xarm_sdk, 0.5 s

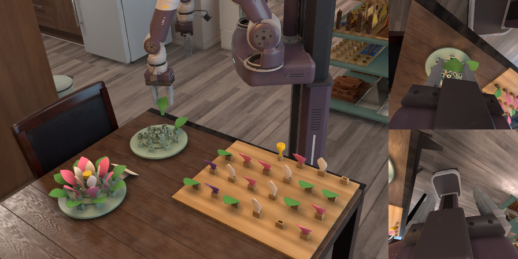R 323 -138 211, 0 0 -100, 0 -100 0, 94. L 418 134 126, -3 0 -100, -96 27 3, 47. Base. Camera 239 1498 872, 5 -84 -54, -100 -1 -7
right.set_servo_cartesian([323.0, -137.8, 211.3, 179.9, 0.1, 0.0])
right.set_gripper_position(850)
left.set_servo_cartesian([417.6, 134.2, 126.4, 178.3, -0.6, -105.4])
left.set_gripper_position(428)
base.move(0.0, 0.0, 0.0)

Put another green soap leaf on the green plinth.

right.set_servo_cartesian([322.8, -137.5, 211.3, 179.9, 0.1, 0.0])
left.set_servo_cartesian([416.4, 133.7, 121.2, 178.9, -0.8, -105.5])
left.set_gripper_position(342)
base.move(0.2, -0.1, 0.0)
